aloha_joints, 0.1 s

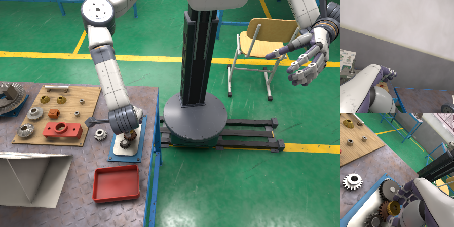R joints 73 44 -102 57 103 -99 -165, 492 -411 837, 0 0 -100, -100 7 0, 33, tips 16 23 124, 21 71 126, 4 70 125, -12 66 122, -27 68 110. L joints 42 22 -28 107 -123 48 -132, 603 -5 1184, 9 -89 -44, -93 8 -36, 96, tips 15 12 123, 21 -106 124, 4 -106 125, -13 -107 122, -28 -104 102. Torso joints 752. Base. Camera 1004 -337 1547, -62 10 -78, 15 99 0
[0.728, 0.389, -0.483, 1.866, -2.153, 0.839, -2.298, 1.00, 0.015, 0.012, 0.123, 0.021, -0.106, 0.124, 0.004, -0.106, 0.125, -0.013, -0.107, 0.122, -0.028, -0.104, 0.102, 1.272, 0.776, -1.773, 0.993, 1.795, -1.734, -2.873, 0.34, 0.016, 0.023, 0.124, 0.021, 0.071, 0.126, 0.004, 0.070, 0.125, -0.012, 0.066, 0.122, -0.027, 0.068, 0.110, 0.752, 0.000, 0.000, 0.000]

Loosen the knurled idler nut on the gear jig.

[0.728, 0.389, -0.483, 1.867, -2.154, 0.840, -2.297, 1.00, 0.015, 0.012, 0.123, 0.021, -0.106, 0.124, 0.004, -0.106, 0.125, -0.013, -0.107, 0.122, -0.028, -0.104, 0.102, 1.219, 0.838, -1.680, 0.922, 1.994, -1.660, -2.540, 0.40, 0.015, 0.021, 0.124, 0.021, 0.073, 0.125, 0.004, 0.073, 0.125, -0.012, 0.074, 0.122, -0.027, 0.076, 0.110, 0.752, 0.000, 0.000, 0.000]
